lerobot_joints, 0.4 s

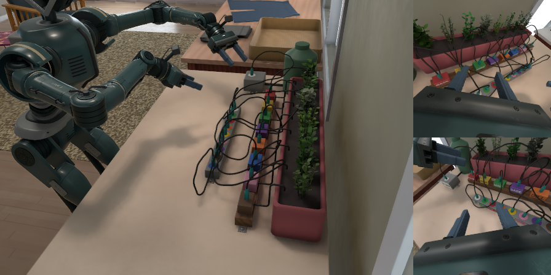R joints 86 28 -86 115 -140 57 61, 506 48 204, 65 53 -54, 63 -78 0, 60. L joints 91 56 -87 92 -88 36 -2, 633 210 234, 68 -51 -53, -61 -80 -1, 59. Torso joints 327. Base. Camera 846 -1152 780, -21 81 -54, 97 23 -3
{"right_j1.pos": 85.8, "right_j2.pos": 28.3, "right_j3.pos": -86.4, "right_j4.pos": 114.9, "right_j5.pos": -139.8, "right_j6.pos": 57.5, "right_j7.pos": 60.6, "right_grip.pos": 55, "left_j1.pos": 90.9, "left_j2.pos": 56.1, "left_j3.pos": -87.3, "left_j4.pos": 92.0, "left_j5.pos": -87.8, "left_j6.pos": 35.8, "left_j7.pos": -2.3, "left_grip.pos": 54, "t1.pos": 327.1, "forward.pos": 0.0, "left.pos": 0.0, "turn_left.pos": 0.0}

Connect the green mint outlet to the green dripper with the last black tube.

{"right_j1.pos": 86.8, "right_j2.pos": 29.3, "right_j3.pos": -85.6, "right_j4.pos": 116.5, "right_j5.pos": -138.2, "right_j6.pos": 58.6, "right_j7.pos": 60.5, "right_grip.pos": 55, "left_j1.pos": 91.7, "left_j2.pos": 57.4, "left_j3.pos": -86.6, "left_j4.pos": 93.1, "left_j5.pos": -86.8, "left_j6.pos": 37.2, "left_j7.pos": -2.7, "left_grip.pos": 54, "t1.pos": 326.9, "forward.pos": 0.2, "left.pos": 0.0, "turn_left.pos": 0.0}
